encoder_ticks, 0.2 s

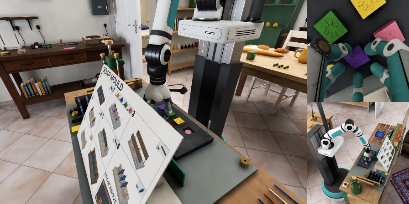R joints -27 53 105 2 23 26, 500 225 57, -1 0 -100, 100 -1 -1, 43, tips 0 -29 147, 28 -9 147, 17 24 147, -17 24 147, -29 -9 147. Torso joints 781. Base. Camera 782 674 441, -43 -74 -52, -86 50 0
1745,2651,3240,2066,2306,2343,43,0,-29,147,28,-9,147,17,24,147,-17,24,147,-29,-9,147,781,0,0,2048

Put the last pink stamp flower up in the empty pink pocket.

1747,2613,3252,2024,2331,2387,25,0,-18,147,18,-6,147,11,15,147,-11,15,147,-18,-6,147,781,0,0,2048
